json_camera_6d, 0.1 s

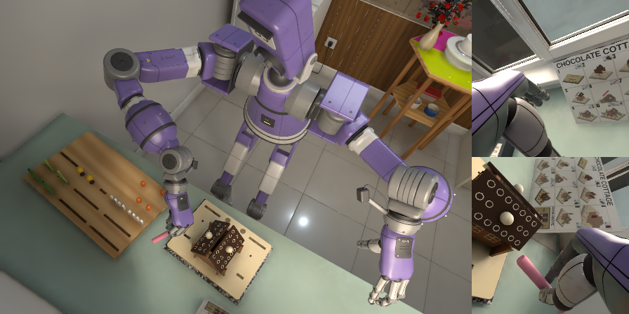R -186 212 913, -50 68 54, 57 73 -38, 2, tips 15 34 124, 16 58 126, 7 44 66, -10 42 58. L 288 248 686, -15 55 82, -3 -83 55, 96, tips 15 12 123, 21 -106 124, 4 -106 125, -13 -107 122. Base. Camera 1057, 14 -55 -82
{"right": {"position": [-0.186, 0.212, 0.913], "rotation": [0.652, -0.120, 0.749, 0.571, 0.727, -0.380], "gripper": 0.002, "thumb": [0.015, 0.034, 0.124], "index": [0.016, 0.058, 0.126], "middle": [0.007, 0.044, 0.066], "ring": [-0.010, 0.042, 0.058]}, "left": {"position": [0.288, 0.248, 0.686], "rotation": [-0.989, -0.057, -0.137, -0.029, -0.832, 0.554], "gripper": 0.096, "thumb": [0.015, 0.012, 0.123], "index": [0.021, -0.106, 0.124], "middle": [0.004, -0.106, 0.125], "ring": [-0.013, -0.107, 0.122]}, "base": [0.000, 0.000, 0.000]}

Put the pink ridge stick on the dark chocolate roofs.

{"right": {"position": [-0.133, 0.218, 0.912], "rotation": [0.589, -0.196, 0.784, 0.666, 0.667, -0.333], "gripper": 0.000, "thumb": [0.016, 0.041, 0.122], "index": [0.017, 0.052, 0.124], "middle": [0.006, 0.044, 0.066], "ring": [-0.010, 0.042, 0.058]}, "left": {"position": [0.288, 0.248, 0.686], "rotation": [-0.989, -0.057, -0.137, -0.029, -0.832, 0.554], "gripper": 0.096, "thumb": [0.015, 0.012, 0.123], "index": [0.021, -0.106, 0.124], "middle": [0.004, -0.106, 0.125], "ring": [-0.013, -0.107, 0.122]}, "base": [0.000, 0.000, 0.000]}
